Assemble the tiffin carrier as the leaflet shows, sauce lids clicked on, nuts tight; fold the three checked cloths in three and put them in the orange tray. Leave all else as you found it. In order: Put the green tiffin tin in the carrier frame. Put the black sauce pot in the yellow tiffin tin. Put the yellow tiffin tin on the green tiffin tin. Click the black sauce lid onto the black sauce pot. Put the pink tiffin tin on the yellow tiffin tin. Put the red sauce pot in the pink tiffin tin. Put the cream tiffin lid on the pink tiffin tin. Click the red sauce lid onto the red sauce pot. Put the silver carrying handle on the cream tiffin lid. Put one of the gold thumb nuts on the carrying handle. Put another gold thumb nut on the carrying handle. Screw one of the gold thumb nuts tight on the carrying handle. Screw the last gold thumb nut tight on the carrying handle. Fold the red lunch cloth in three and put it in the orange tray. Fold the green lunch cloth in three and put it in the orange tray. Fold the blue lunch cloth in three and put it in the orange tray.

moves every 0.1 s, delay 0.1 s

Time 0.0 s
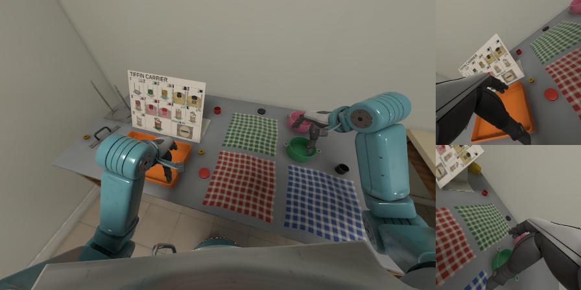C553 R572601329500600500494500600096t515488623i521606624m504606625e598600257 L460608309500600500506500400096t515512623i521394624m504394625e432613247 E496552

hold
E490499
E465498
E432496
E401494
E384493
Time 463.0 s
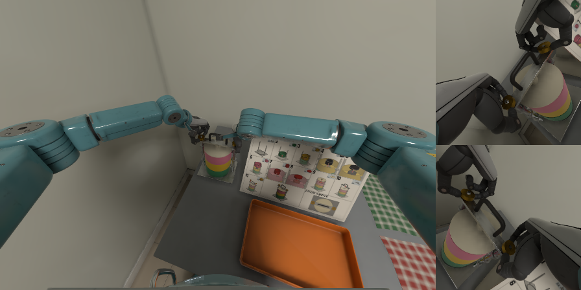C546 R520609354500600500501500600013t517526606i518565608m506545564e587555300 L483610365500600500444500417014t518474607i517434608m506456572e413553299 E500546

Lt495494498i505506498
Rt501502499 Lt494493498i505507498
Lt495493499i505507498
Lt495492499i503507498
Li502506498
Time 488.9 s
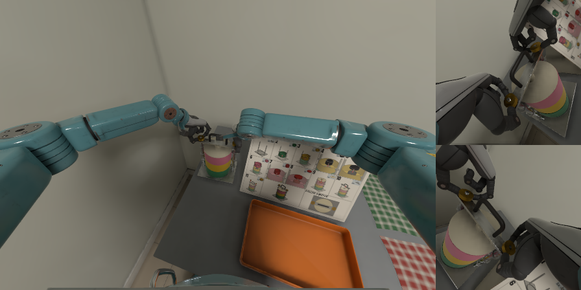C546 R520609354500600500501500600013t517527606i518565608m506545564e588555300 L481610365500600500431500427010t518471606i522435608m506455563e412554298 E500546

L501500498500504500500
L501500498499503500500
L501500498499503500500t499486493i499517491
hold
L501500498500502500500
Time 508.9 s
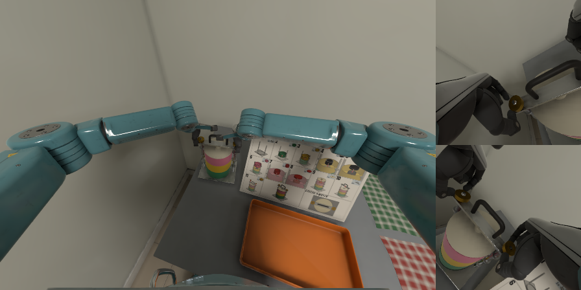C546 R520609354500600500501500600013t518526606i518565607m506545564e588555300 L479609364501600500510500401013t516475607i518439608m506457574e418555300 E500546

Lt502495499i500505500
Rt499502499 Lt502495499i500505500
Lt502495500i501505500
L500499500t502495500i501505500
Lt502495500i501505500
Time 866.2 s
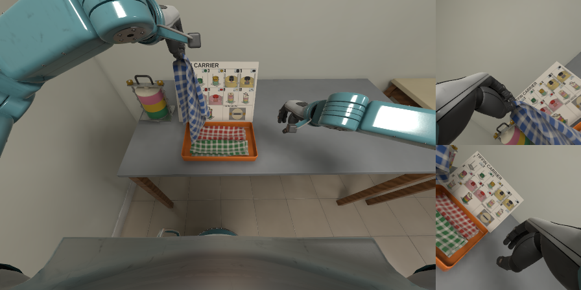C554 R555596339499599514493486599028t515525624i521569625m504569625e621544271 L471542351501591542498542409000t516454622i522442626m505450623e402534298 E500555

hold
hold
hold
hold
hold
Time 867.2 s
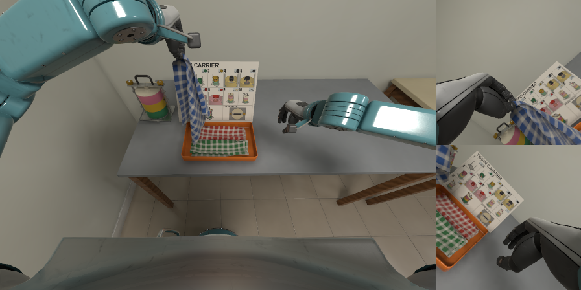C554 R555596339499599514493486599028t515525624i521569625m504569625e621544271 L471542351501591542498542409000t516454622i522442626m505450623e402534298 E500555

hold
hold
hold
hold
hold
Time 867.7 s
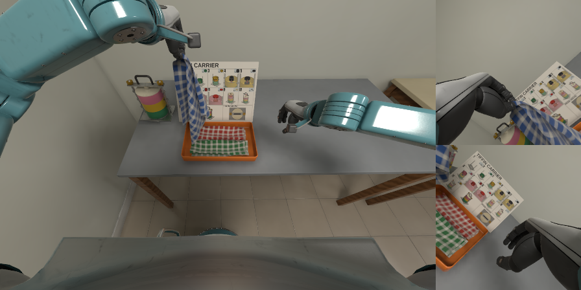C554 R555596339499599514493486599028t515525624i521569625m504569625e621544271 L471542351501591542498542409000t516454622i522442626m505450623e402534298 E500555

hold
hold
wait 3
B500495500
B500488500
B500480500
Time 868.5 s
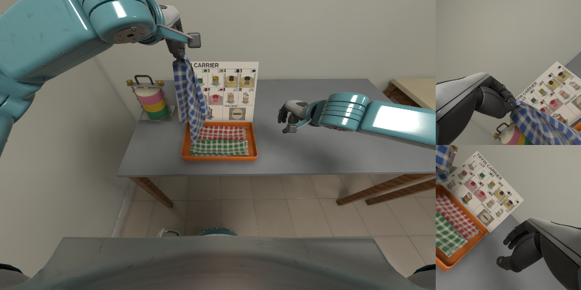C554 R556596339500599514493486599028t515525624i521569625m504569625e622544271 L471542351501591542499542409000t516454622i522442626m505450623e402534298 E500555

B500472500
B500465500
B500459499
B500453499
B501447500
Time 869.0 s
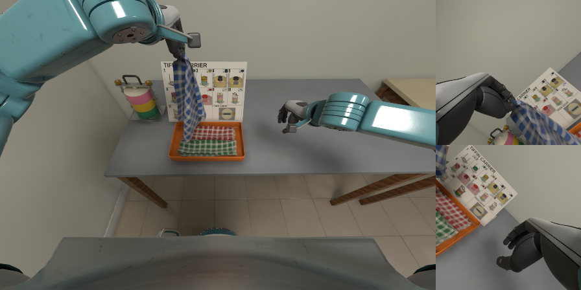C555 R569595343500599514495486599028t515525624i521569625m504569625e636544274 L485542356502591542497542409000t516454622i522442626m505450623e418534305 E500555

B501442500
B500438499
R501500500 B500435499
B500433500
B501431500
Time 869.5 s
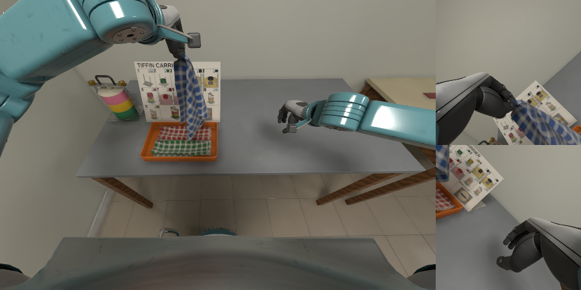C556 R565598341499599514493486599028t515525624i521569625m504569625e635546273 L481544352501591542499542409000t516454622i522442626m505450623e415536299 E500555

B501430499
B500430499
B500431500
B500433500
B500436499
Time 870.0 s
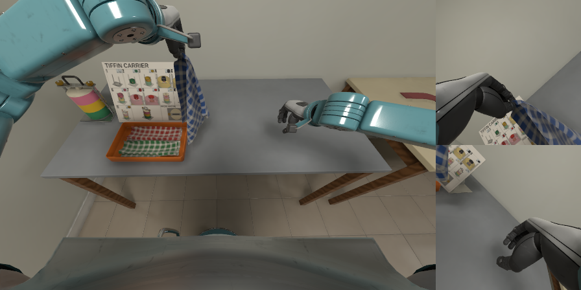C555 R564598340499599514494486599028t515525624i521569625m504569625e628546271 L479544352501591542498542409000t516454622i522442626m505450623e409536300 E500555

B501440499
B501445500
B500450500
B500455499
B500461499
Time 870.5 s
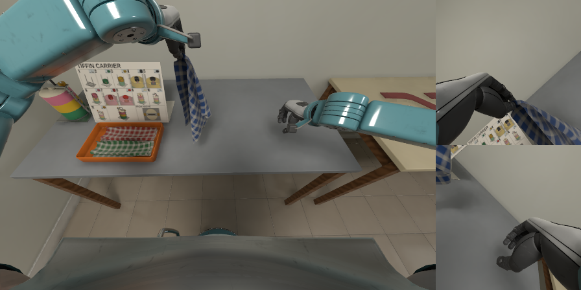C555 R563600339499599514494486599028t515525624i521569625m504569625e627548269 L478546351501591542498542409000t516454622i522442626m505450623e408538299 E500555

B500468500
B500476500
B500483500
B500491500
hold
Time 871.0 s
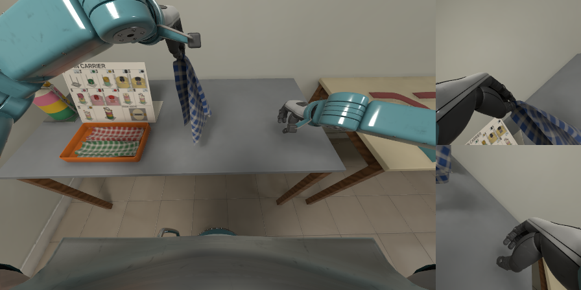C555 R565597340500599514495486599028t515525624i521569625m504569625e629545270 L481543353501591542497542409000t516454622i522442626m505450623e410535302 E500555

hold
hold
hold
hold
hold
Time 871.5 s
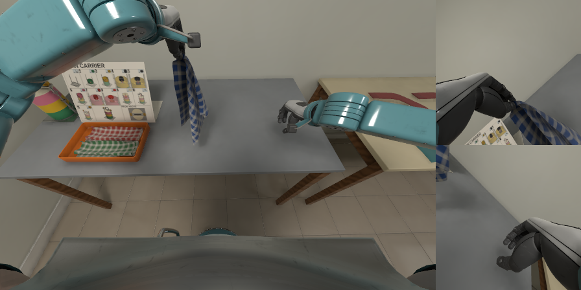C556 R559598337500599514494486599028t515525624i521569625m504569625e624547268 L474544349501591542498542409000t516454622i522442626m505450623e405536297 E500555

hold
hold
hold
hold
hold
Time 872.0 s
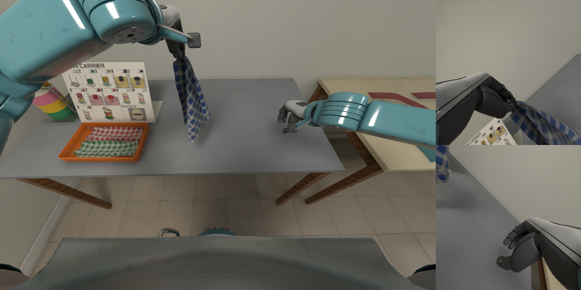C556 R559598337500599514494486599028t515525624i521569625m504569625e624547268 L474544349501591542498542409000t516454622i522442626m505450623e405536297 E500555

hold
hold
hold
hold
hold
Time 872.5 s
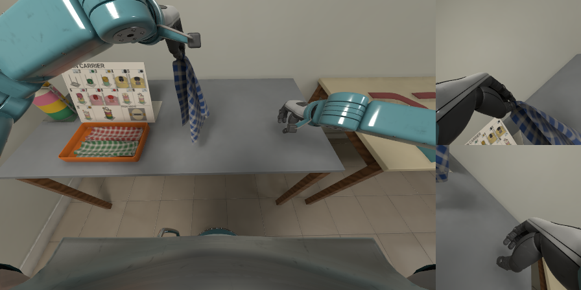C556 R559598337500599514494486599028t515525624i521569625m504569625e624547268 L474544349501591542498542409000t516454622i522442626m505450623e405536296 E500555

hold
hold
hold
hold
hold
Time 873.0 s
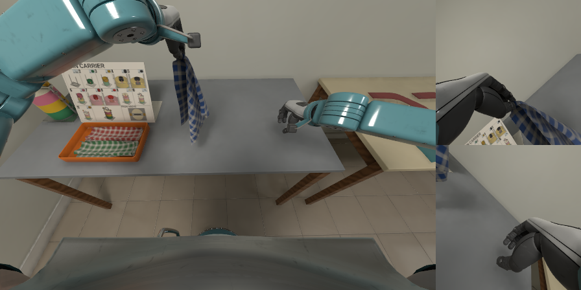C556 R559598337500599514494486599028t515525624i521569625m504569625e624547268 L474544349501591542498542409000t516454622i522442626m505450623e405536296 E500555

hold
hold
hold
hold
hold
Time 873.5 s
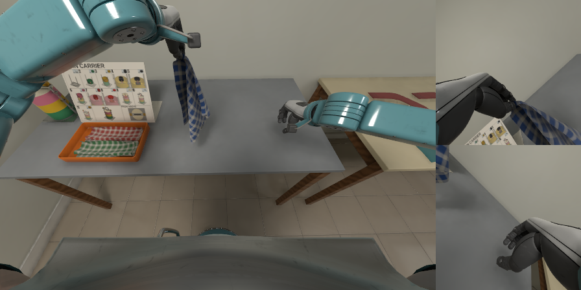C556 R559598337500599514494486599028t515525624i521569625m504569625e624547268 L474544349501591542498542409000t516454622i522442626m505450623e405536296 E500555

hold
hold
hold
hold
hold
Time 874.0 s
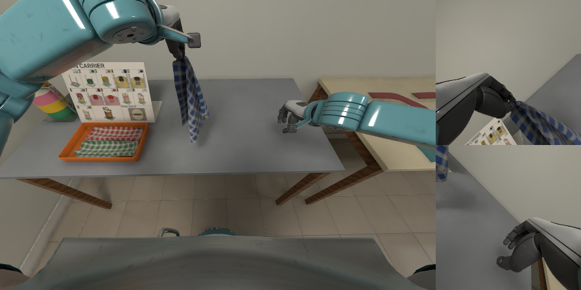C556 R559598337500599514494486599028t515525624i521569625m504569625e624547268 L474544349501591542498542409000t516454622i522442626m505450623e405536296 E500555

hold
hold
hold
hold
hold
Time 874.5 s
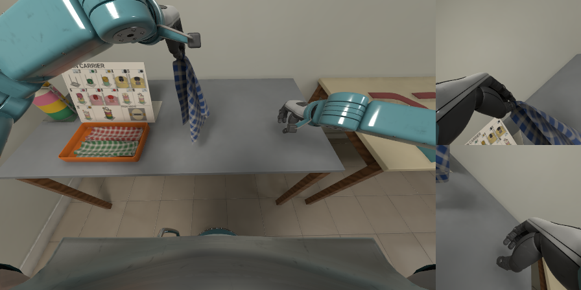C556 R559598337500599514494486599028t515525624i521569625m504569625e624547268 L474544349501591542498542409000t516454622i522442626m505450623e405536296 E500555

hold
hold
hold
hold
hold
hold
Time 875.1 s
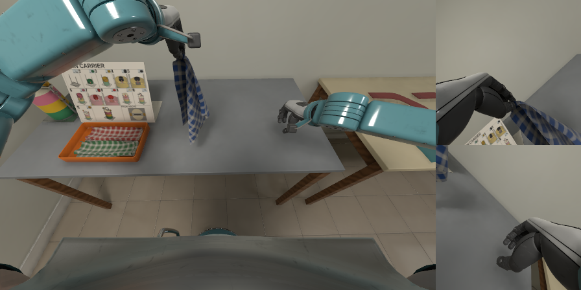C556 R559598337500599514494486599028t515525624i521569625m504569625e624547268 L474544349501591542498542409000t516454622i522442626m505450623e405536296 E500555

hold
hold
hold
hold
hold
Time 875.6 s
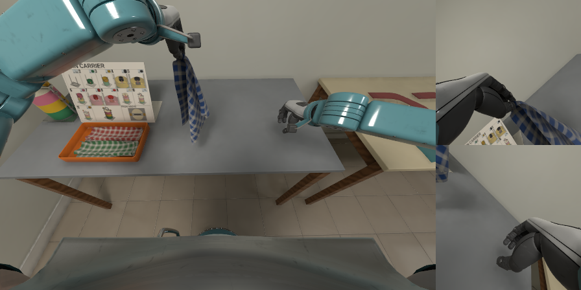C556 R559598337500599514494486599028t515525624i521569625m504569625e624547268 L474544349501591542498542409000t516454622i522442626m505450623e405536296 E500555

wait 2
L503500503500501500500
L507501506500503500500
L512502509501505500500
L516503512501507500500
L519503515501508500500
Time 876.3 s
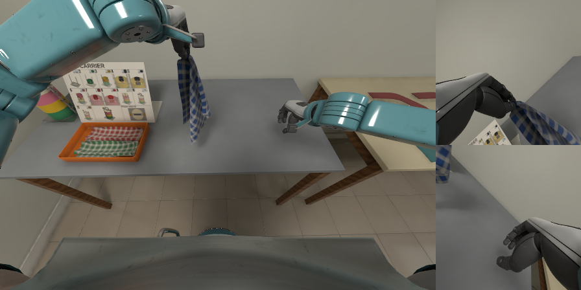C556 R559598337500599514494486599028t515525624i521569625m504569625e624547268 L478545352503590542493543410000t516454622i522443626m505450623e406537297 E500555

L522503517501509499500
L523504517501510499500
L523504517501510499500
L522504518501510500500
L522504518501510500500
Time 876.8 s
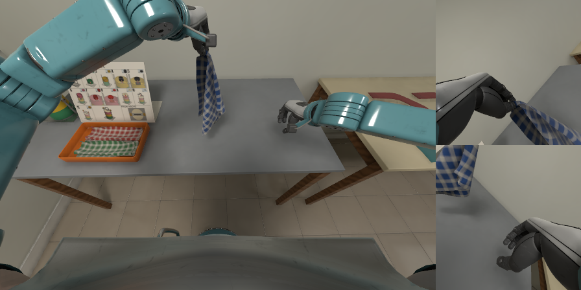C556 R559598337500599514494486599028t515525624i521569625m504569625e624547268 L491547362511590542477544413000t516454622i522442626m505450623e413540300 E500555

L523503518501510499500
L523503518501510499500e513500504
L523504517501510499500e514499504
L523504517502510499500
L523504518501510499500
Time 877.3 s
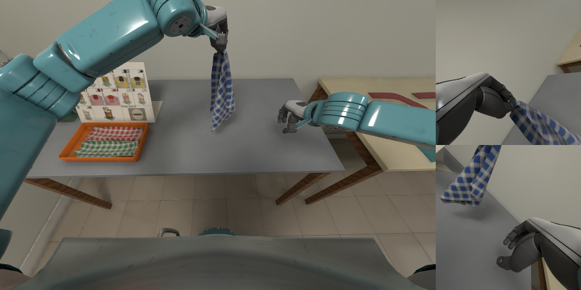C556 R559598337500599514494486599028t515525624i521569625m504569625e624547268 L502549370519589540463545418000t516454622i522442626m505450623e420540302 E500555

L522503518501510500500
L522503518501510500500
L522503517501510499500
L521503516501510499500
L518504514501510499500
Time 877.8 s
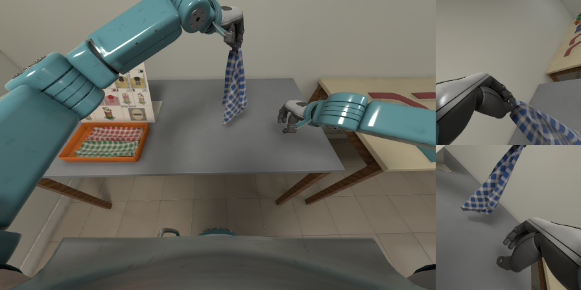C556 R559598337500599514494486599028t515525624i521569625m504569625e624547268 L516551380527589537448546428000t516453622i522442626m505450624e433540305 E500555

L514509511501508500500
L508515507501506500500
L499521500500504500500
L490523494499502500500
L486524491499502501500
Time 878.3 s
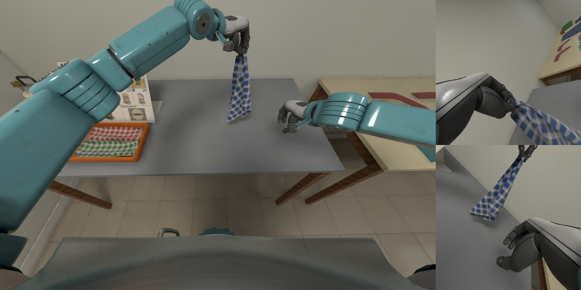C556 R559598337499599514494486599028t515525624i521569625m504569625e623547268 L518559382531589534441546434000t516453622i522442626m505450624e435544304 E500555

L485524490499502501500e478512497
L485524489
L484523488499501501500
L484521488498500502500
L484521488497499502500
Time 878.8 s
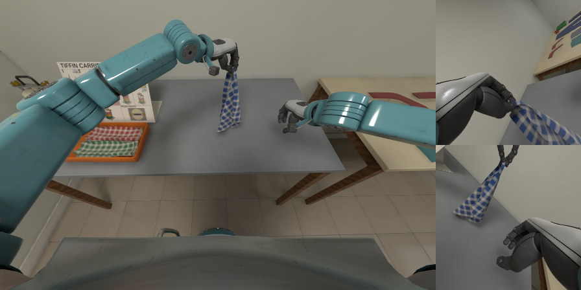C556 R559598337499599514494486599028t515525624i521569625m504569625e624546268 L511570377530590532439544434000t516453622i522442626m505450624e425550302 E500555

L484521488497499502500
L483521488497499502500
L483520488498499502500
L483520487498499502500
L483521487498499502500
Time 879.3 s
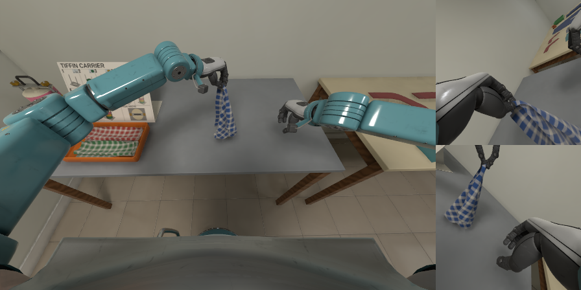C556 R559598337499599514494486599028t515525624i521569625m504569625e624546268 L502581370526592529439539431000t516453622i522442626m505450624e416556299 E500555

L483521488498499502500
L483521488497499502500
L483520488
L483520488498500502500
L483521487497499502500
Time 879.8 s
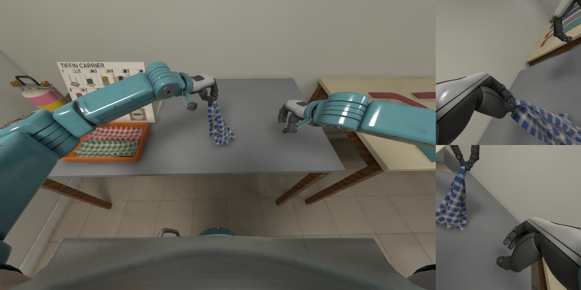C556 R559598337499599514494486599028t515525624i521569625m504569625e624546268 L493592363523594526439535429000t516453622i522442626m505450624e407561294 E500555

L484521488497499502500e486504490
L484521488498499502500
L483520488498499502500
L483521487498499502500
L483520488498498502500
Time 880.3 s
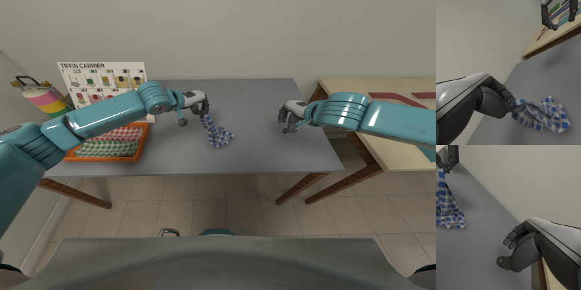C556 R559598337499599514494486599028t515525624i521569625m504569625e624546268 L483603357519596523439530426000t516453622i522442626m505450624e400564288 E500555

L483520487497498502500
L483520487497497501500
L483520487497496501500
L482520488497495502500
L482519488498495502500
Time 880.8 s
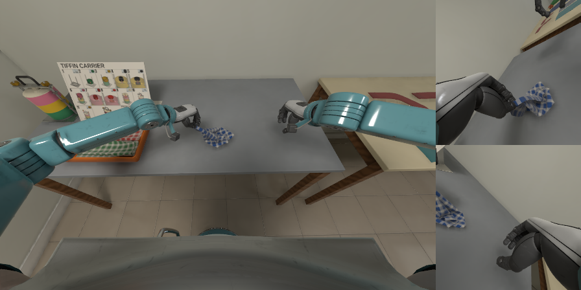C556 R559598337499599514494486599028t515525624i521569625m504569625e624547268 L474614350515597519443524422000t516453622i522442626m505450624e394568281 E500555

L483519487498495502500
L483520487497495502500
L483520487497495502500
L482520487497495501500
L482519487497495501500
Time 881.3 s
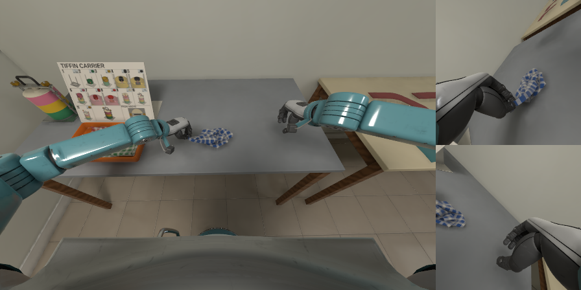C556 R559598337499599514494486599028t515525624i521569625m504569625e624546268 L465625343510598516450519416000t516453622i522442627m505450624e389572274 E500555

L482519488497495502500
L483520488497495502500e493502489
L483520487497495502500e493501489
L485518488498495502500
L486515490498496501500
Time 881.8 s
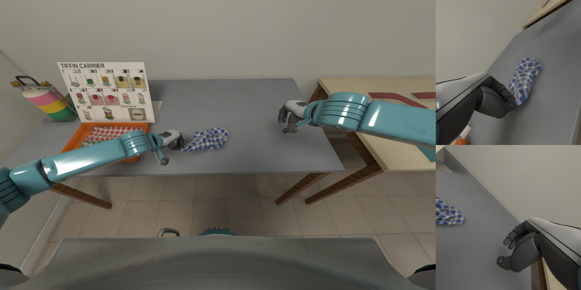C556 R559598337499599514494486599028t515525624i521569625m504569625e624546268 L455636336506599511458513410000t516453622i522442627m505450624e384574266 E500555

L489512493498497501500
L493508495499498501500
L497504497
hold
hold
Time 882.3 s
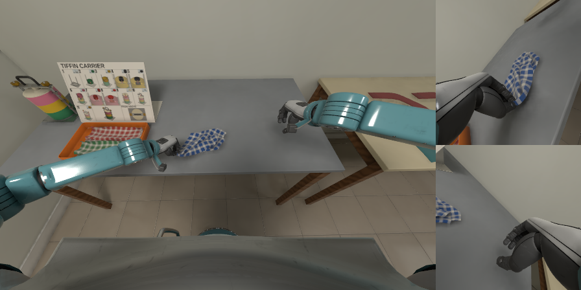C556 R559598337500599514494486599028t515525624i521569625m504569625e624547268 L451640333504599510461511409000t517453622i522442627m505450623e383575264 E500555

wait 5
R499501500500500501500t500494500i500506500m500506500 L501497501500499500500
R497501500500500503500t500491500i500509500m500509500 L502493503500498500500
R495502500500501505500 L503489504501498500500
R493503501500501507500 L505485505502498499500
R491504501500501509500 L505482506502497499500
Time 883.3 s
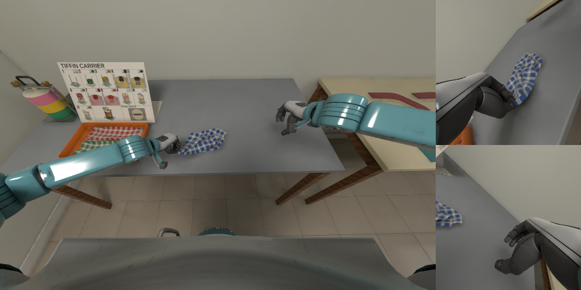C556 R557599337494599514495486599044t515517624i521577625m504577625e624547268 L452636334504599511463512408000t517453622i522442627m505450623e383575264 E500555

R491505500500501509500 L505480506502496499500
R491505500500501510500 L506479506502496499500
R490505501500501510500 L506479507502497500500
R490505501500501510500 L506479507502497500500
R490505500500501510500 L505479507502496499500
